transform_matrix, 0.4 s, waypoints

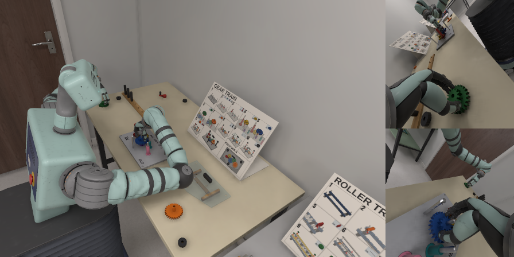R 422 111 60, 4 2 -100, -18 98 1, 30, tips 11 18 104, 21 62 106, 5 61 106. L 386 580 23, 0 0 -100, -41 91 0, 26, tips 13 -20 104, 20 -59 105, 5 -59 105. Base. Camera 58 -768 807, 49 65 -59, 82 -56 7
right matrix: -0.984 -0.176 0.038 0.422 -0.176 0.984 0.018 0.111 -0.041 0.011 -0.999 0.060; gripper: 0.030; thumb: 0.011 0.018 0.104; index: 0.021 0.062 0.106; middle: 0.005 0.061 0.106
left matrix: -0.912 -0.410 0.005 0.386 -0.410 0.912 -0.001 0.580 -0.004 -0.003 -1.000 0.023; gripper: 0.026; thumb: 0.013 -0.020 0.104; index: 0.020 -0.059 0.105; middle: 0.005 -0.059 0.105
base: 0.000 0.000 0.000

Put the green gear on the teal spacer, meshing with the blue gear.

right matrix: -0.984 -0.177 0.038 0.422 -0.176 0.984 0.018 0.112 -0.041 0.010 -0.999 0.060; gripper: 0.041; thumb: 0.013 0.013 0.104; index: 0.020 0.066 0.105; middle: 0.005 0.067 0.105
left matrix: -0.912 -0.410 0.004 0.386 -0.410 0.912 -0.002 0.580 -0.003 -0.003 -1.000 0.023; gripper: 0.012; thumb: 0.013 -0.030 0.102; index: 0.019 -0.055 0.104; middle: 0.005 -0.053 0.104
